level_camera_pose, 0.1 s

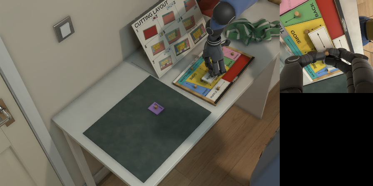R 226 1253 1183, 2 100 -2, 39 -3 -92, 1, tips 0 -14 159, 15 14 160, -15 6 158. Camera 1313, -7 76 65, 100 9 0
R556813546502600498539497408001t500500500i500500500m500500500

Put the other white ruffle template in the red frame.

R571813554503600498539497408000t500505497i500494497
